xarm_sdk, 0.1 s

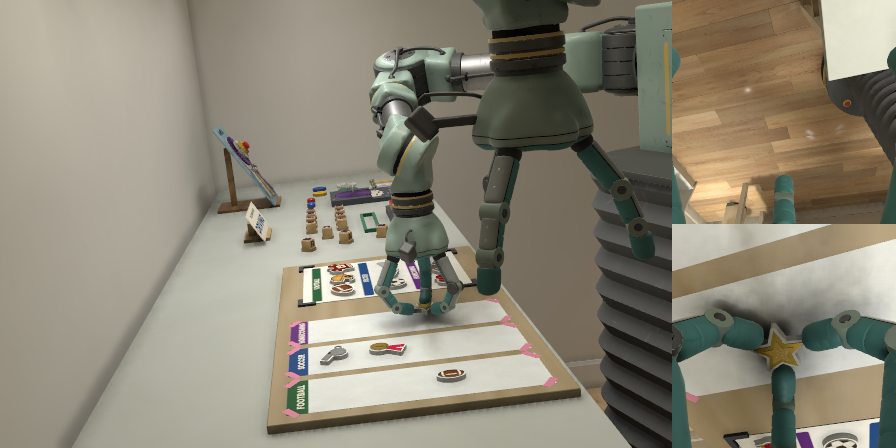R 436 -208 844, 0 0 -100, 47 -88 0, 31, tips 0 -24 132, 19 11 132, -21 12 132. L 530 274 1057, 0 0 -100, 0 -100 0, 142, tips 0 82 147, 71 -41 147, -71 -41 147. Base. Camera 893 867 1251, -29 -93 -22, -94 32 -11
right.set_servo_cartesian([435.5, -208.2, 843.6, -179.8, 0.0, 28.3])
right.set_gripper_position(186)
right.move_thumb(0.0, -23.9, 132.2)
right.move_index(19.4, 10.8, 131.9)
right.move_middle(-21.2, 11.9, 132.2)
left.set_servo_cartesian([530.4, 274.4, 1056.9, 179.9, 0.1, 0.0])
left.set_gripper_position(850)
left.move_thumb(0.0, 82.0, 146.6)
left.move_index(71.1, -41.1, 146.5)
left.move_middle(-71.1, -41.1, 146.5)
base.move(0.0, 0.0, 0.0)

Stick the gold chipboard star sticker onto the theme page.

right.set_servo_cartesian([422.6, -233.3, 869.1, -179.9, 0.0, 28.3])
right.set_gripper_position(96)
right.move_thumb(0.0, -21.2, 130.8)
right.move_index(14.7, 9.0, 129.7)
right.move_middle(-15.5, 9.2, 129.5)
left.set_servo_cartesian([530.3, 274.4, 1056.9, 179.9, 0.1, 0.0])
